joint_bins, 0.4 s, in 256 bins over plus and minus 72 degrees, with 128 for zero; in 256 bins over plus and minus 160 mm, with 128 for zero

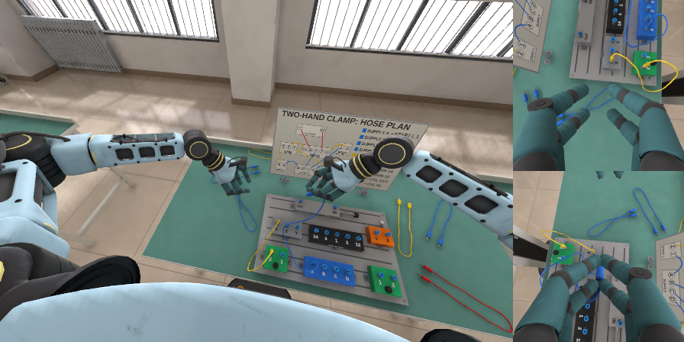R joints 61 58 -70 113 99 -68 41, 422 -115 304, -6 54 -84, 100 10 0, 0, tips 19 -3 132, 19 8 134, -19 7 132, -19 -7 132. L joints 80 60 -101 115 95 -49 53, 424 118 253, 4 -50 -87, -100 -9 0, 22, tips 19 19 132, 19 -20 131, -19 -19 131, -19 19 131. Torso joints 887. Base. Camera 126 14 766, 58 11 -81, 18 -98 0

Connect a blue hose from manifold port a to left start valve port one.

128 128 128 128 128 128 128 0 128 128 128 128 128 128 128 128 128 128 128 128 128 128 128 128 128 128 128 51 128 128 128 128 128 128 128 128 128 128 128 128 128 125 128 128
